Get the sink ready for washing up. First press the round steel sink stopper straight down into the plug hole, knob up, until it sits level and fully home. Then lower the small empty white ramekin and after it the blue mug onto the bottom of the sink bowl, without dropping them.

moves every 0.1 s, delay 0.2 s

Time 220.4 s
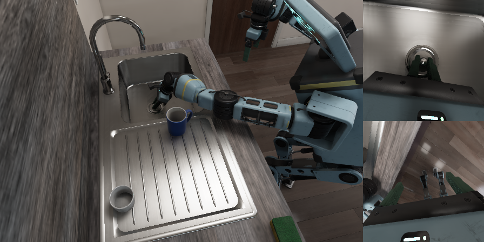C552 R575664474499600501553500585110e619641528 L462741465450586498496500600019e542680412

L501498500500500499500
hold
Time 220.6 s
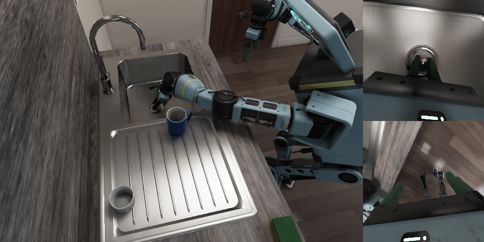C552 R574664474500600501553500585110e619641528 L462741465451587498496500600019e542679412

hold
L501498500500500500526
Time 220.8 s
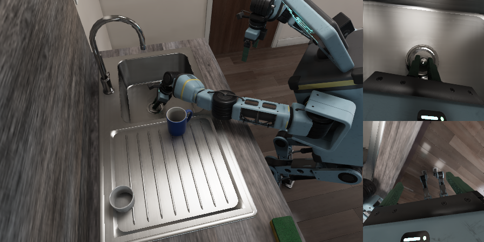C552 R574664474500600501553500585110e619641528 L462741465451587498496500600019e542679412

hold
hold
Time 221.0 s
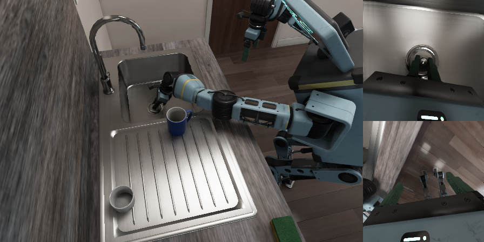C552 R574664474500600501553500585110e619641528 L462741465451587498496500600026e542679412

L500501500
L500499500500500500540
